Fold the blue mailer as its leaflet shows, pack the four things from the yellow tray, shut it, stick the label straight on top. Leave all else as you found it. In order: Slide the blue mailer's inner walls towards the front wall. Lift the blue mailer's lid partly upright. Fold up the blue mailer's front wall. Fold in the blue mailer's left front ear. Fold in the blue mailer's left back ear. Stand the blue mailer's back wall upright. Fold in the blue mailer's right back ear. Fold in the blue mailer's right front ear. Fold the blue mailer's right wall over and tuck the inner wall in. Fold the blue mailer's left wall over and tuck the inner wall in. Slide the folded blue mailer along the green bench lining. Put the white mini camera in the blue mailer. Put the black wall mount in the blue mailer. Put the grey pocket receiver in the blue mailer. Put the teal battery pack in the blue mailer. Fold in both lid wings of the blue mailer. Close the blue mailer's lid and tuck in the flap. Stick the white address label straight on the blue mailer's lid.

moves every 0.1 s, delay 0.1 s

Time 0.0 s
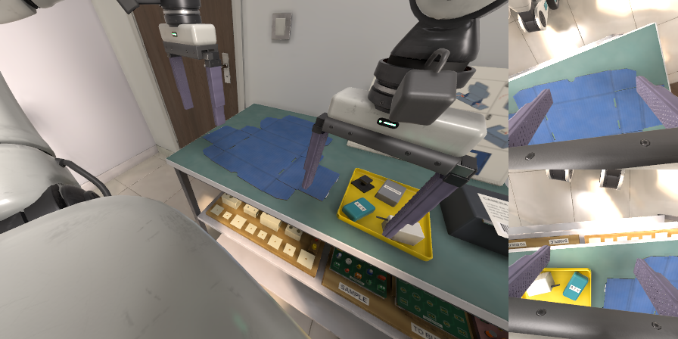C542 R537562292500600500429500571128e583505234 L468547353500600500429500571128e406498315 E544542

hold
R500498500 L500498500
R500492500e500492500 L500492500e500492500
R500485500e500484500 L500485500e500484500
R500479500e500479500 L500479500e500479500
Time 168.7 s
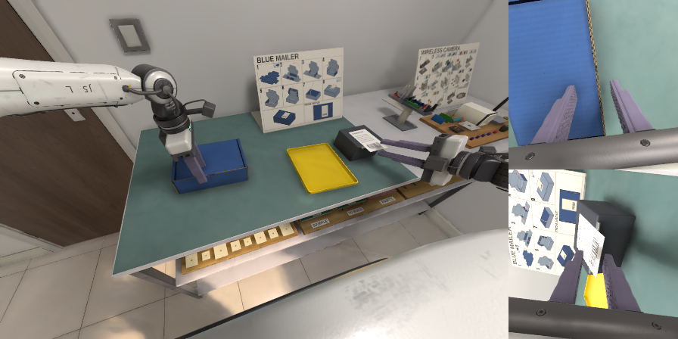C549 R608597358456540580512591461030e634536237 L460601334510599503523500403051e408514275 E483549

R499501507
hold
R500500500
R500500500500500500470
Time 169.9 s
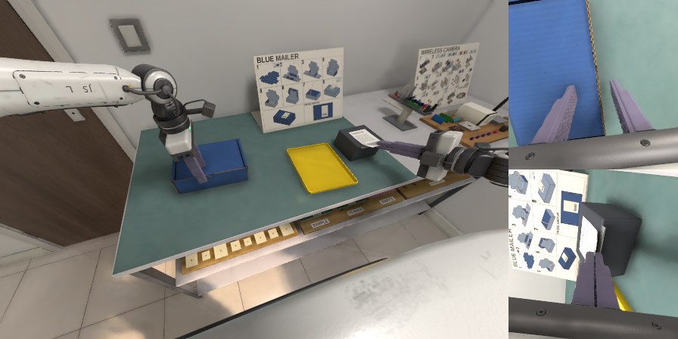C549 R608595360456540581511591461000e634536238 L460601334510599503523500403051e408514275 E483549

R476462505501500501500
R459475513503501502500
R451487517504501502500
R449494518503501502500
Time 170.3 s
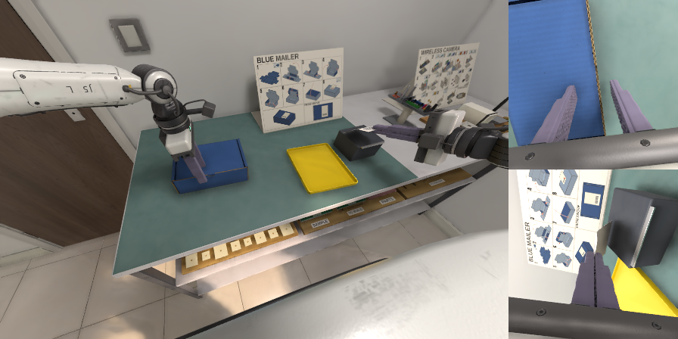C549 R593581364456536582510593464000e634530239 L460601334510599503523500403051e408514275 E483549

R448496518503500502500
R448497516503500502500 L499501500500500499460e499497499
R448497512503501502500 L498490501504501496460
R446497507502501501500 L496479504508501493460
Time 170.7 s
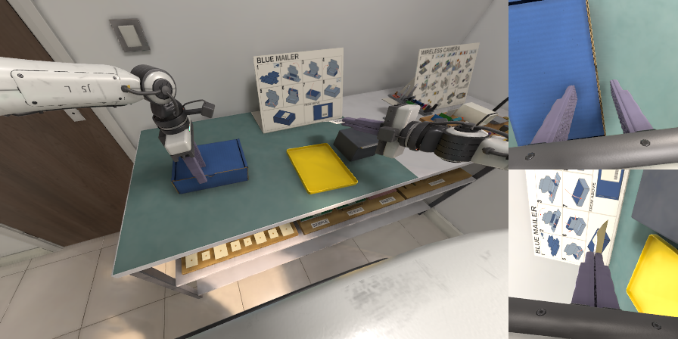C549 R570580371456531584506595468000e633535252 L460600334513599505522502403049e406513273 E483549

R446496499501501500500 L489479511510501491460
R447499492 L483487519511502490473
R447500489499501499500 L480494523511502491500
R448500488498501499500 L480497525511502491500
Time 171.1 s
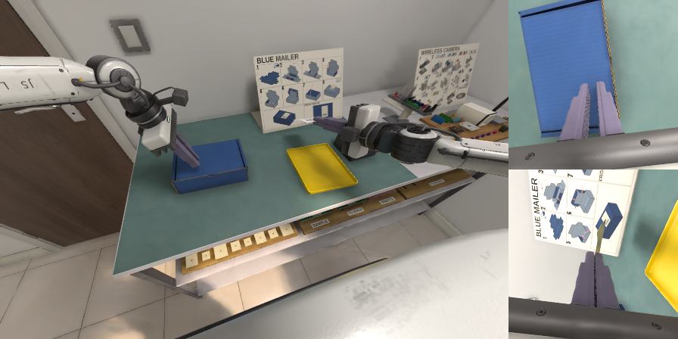C549 R546579370457531585507595468000e630538266 L454593341527594520521515403000e395515266 E483549

R448501487 L479498525510501491500
R448501487498500500500 L480499523509501492500
R448500487498500499500e472508544 L488499515506501495500
R448500487e464507546 L496500505
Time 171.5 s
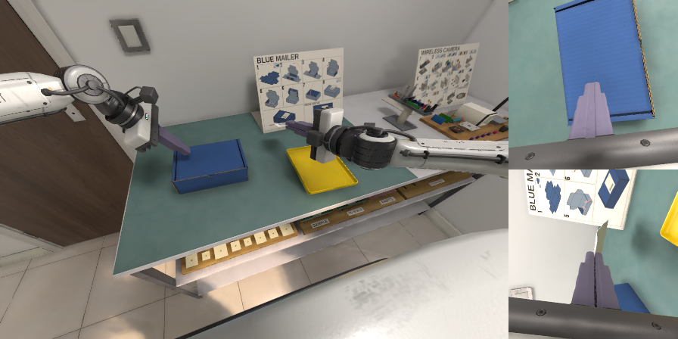C549 R522579364458535584507593465000e621542284 L446593351538587531521524405000e388522263 E483549

R448500487499501499500
R448501486
R448501485498501499500
R449502484e447509534
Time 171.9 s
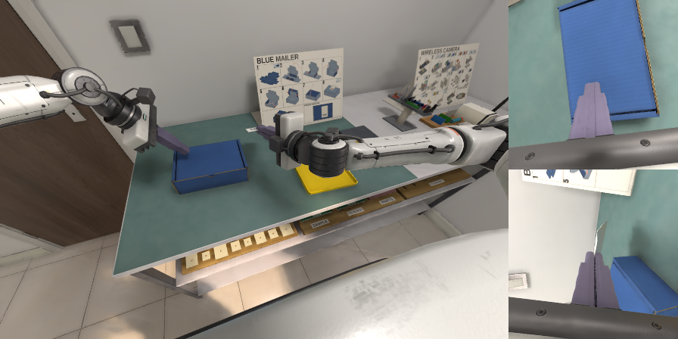C549 R499580358459537584508593463000e601547303 L446593351538587531521524405000e388522263 E483549

R449502482499500500500e443506529
R449503481499500500500
R449503481498501499500
R452503482
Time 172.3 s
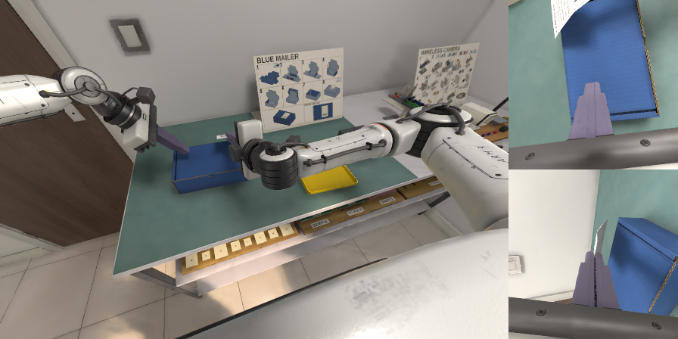C549 R476580351461539583508592461000e575550315 L446593351538587531521524405000e388522263 E483549

R471502489
R491501496
hold
hold
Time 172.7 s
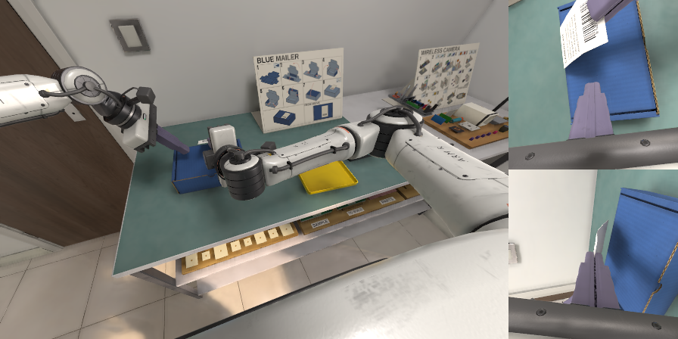C549 R469581348461539583508592461000e566552316 L446593351538587531521524405000e388522263 E483549

R500508499
R501515497
R502515495500500500500
R502514492 L502500501
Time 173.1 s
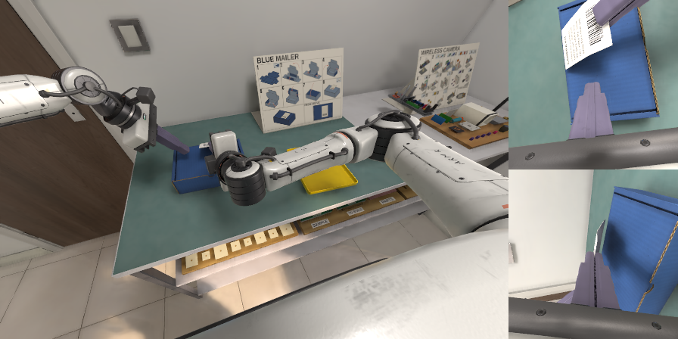C549 R469586347461539583509592461000e566555315 L446593351538587531521524405000e388522263 E483549

R502513491e497506498 L512502507
R502513492e497503499 L523504514
R502515493e498506498 L528504517
R502516494 L528504518
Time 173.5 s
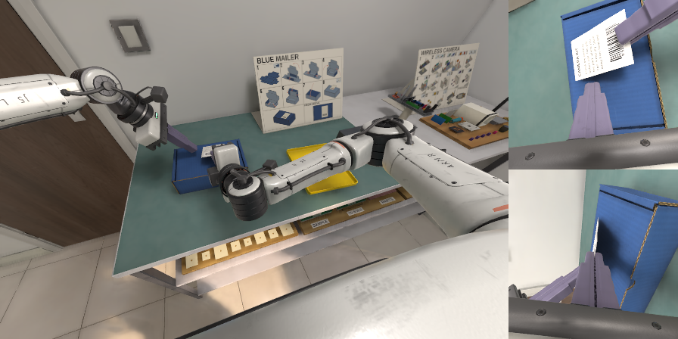C549 R470592343461539583508592461000e566558315 L455594355538587531521524405000e395523269 E483549

R501516496 L527504517
R500515498 L525506515
R500509499 L515511510
R500502500500500500510 L504515504
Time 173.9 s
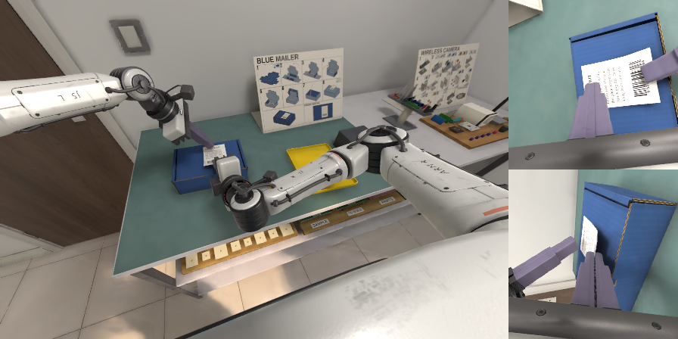C549 R470598342461539583508592461000e565561313 L465597361538587531521524405000e404526275 E483549

R500500500500500500509 L499511500
hold
hold
R501500498
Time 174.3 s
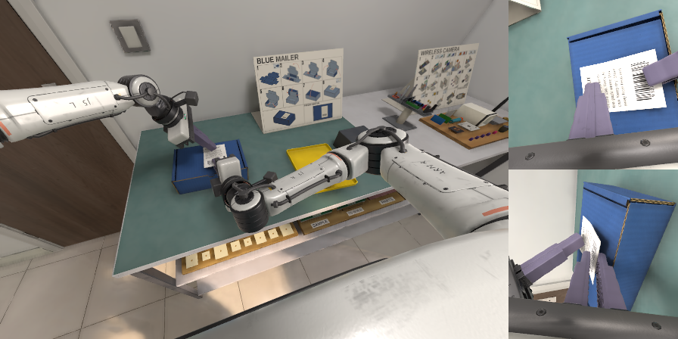C549 R470598342461539583508592461010e566561314 L465600362538587531521524405000e404527276 E483549

R506495488
R514489480 L500502499
R529485487 L501498495
R544485502e544484496 L502494488
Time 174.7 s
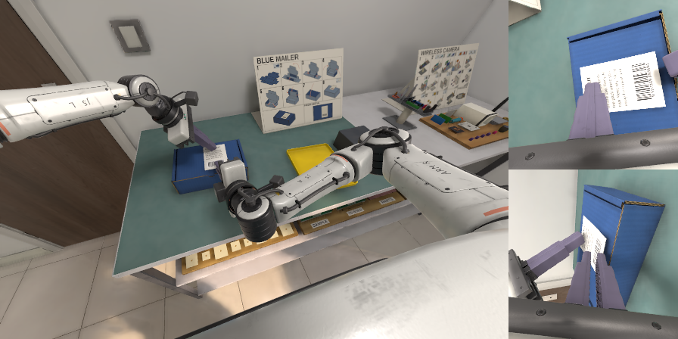C549 R477594336461539583509592461009e571561313 L465599361538587531521524405000e404527275 E483549

R548486515e556477492 L505495480e489486491
R545487524500501500540 L506500476
R542488531499501499540 L504505483
R541488534500500499540 L501507493
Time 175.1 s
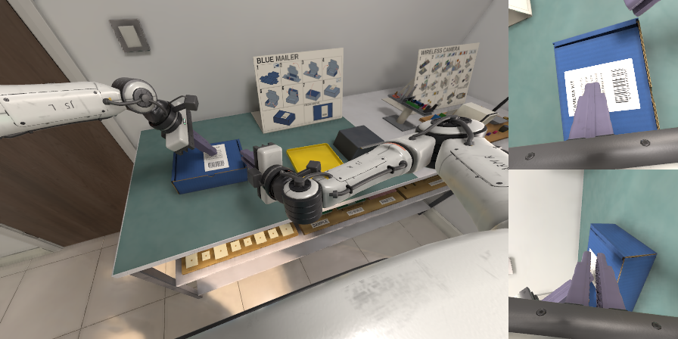C549 R497588345461540583509591460009e596551306 L467599352538587531522525406000e399522272 E483549

R540488535500500500540 L502501494
R537490532500500500540 L503494489
R523493519500500500522 L505495481
L506501476
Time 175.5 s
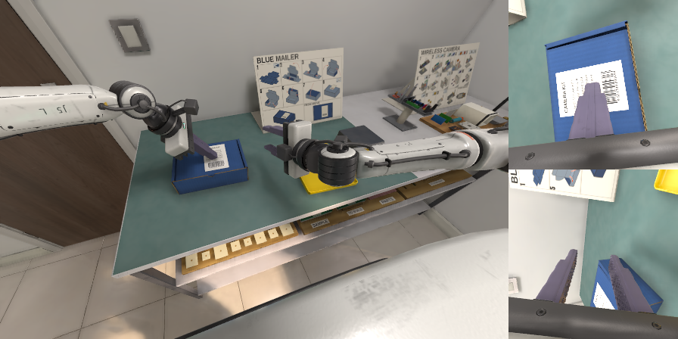C549 R512584357461540583509591460060e612544294 L468598347538587531521525405000e397519270 E483549

R500500501 L504506484
L501507495
L500505499
hold
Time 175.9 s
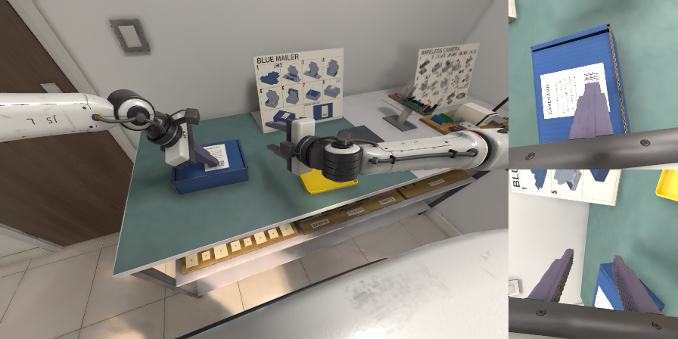C549 R512584358461540583509591460060e612544294 L469600343538587531522525406000e395519268 E483549

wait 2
L490487497499500500540
L479473493499500500540
L470471491500500500540
L465478488500500500540e478492475
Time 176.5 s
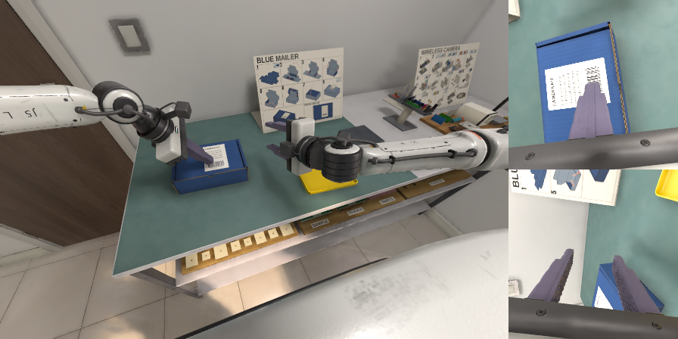C549 R512584358461540583509591460060e612544294 L463593341538587531522524405002e389516262 E483549

L462483487500500500540e478494473
Re500496501 L460484487500500500525
L460485487
L461485487
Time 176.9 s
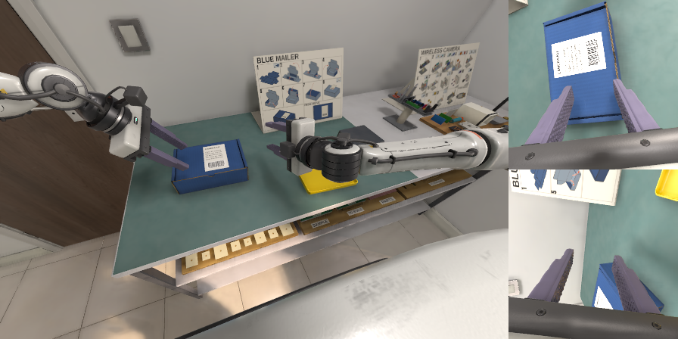C549 R512584358461540583509591460060e612543295 L448586337538587531522525406060e382514253 E483549

L461486487
L463486488
L478491492
L493497498
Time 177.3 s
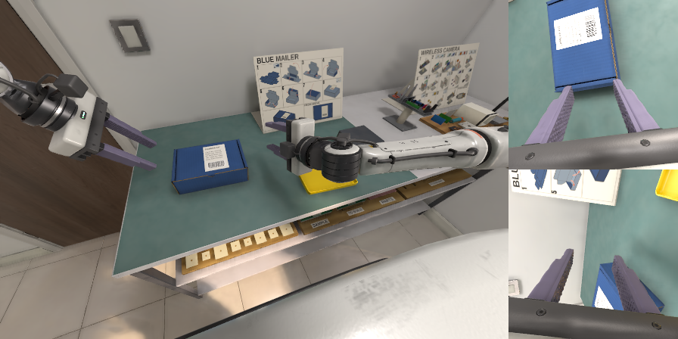C549 R512584358461540583509591460060e612543295 L429579331538587531522524406060e373516241 E483549

hold
hold
hold
hold
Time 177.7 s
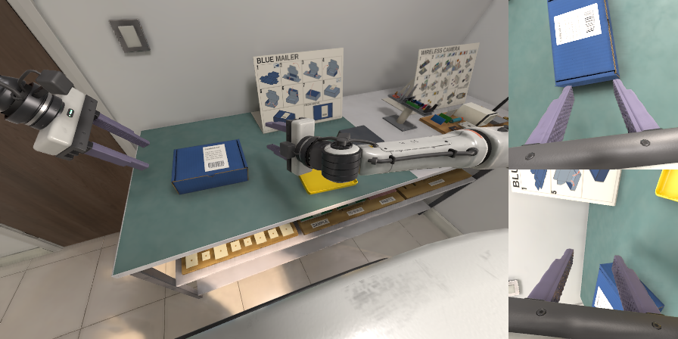C549 R512584358461540583509591460060e612543295 L429578331538587531522524405060e373516241 E483549

hold
hold
hold
hold
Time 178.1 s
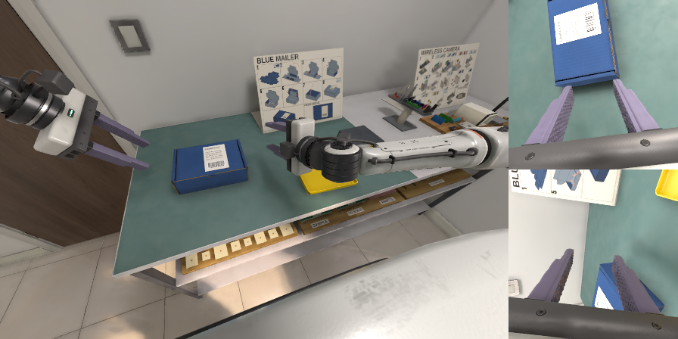C549 R512584358461540583509591460060e612543295 L429579331538587531522524405060e373516241 E483549

hold
hold
hold
hold
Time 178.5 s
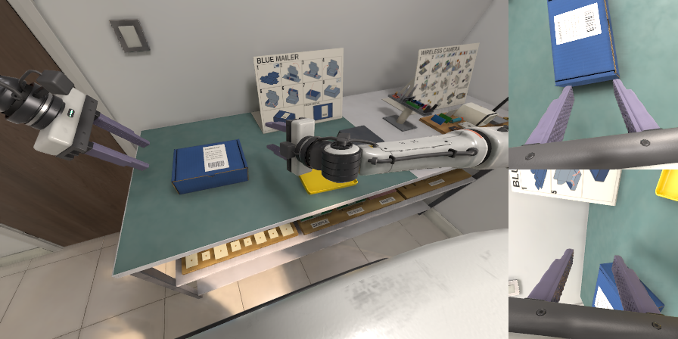C549 R512584358461540583509591460060e612543295 L429579331538587531522524405060e373516241 E483549

done
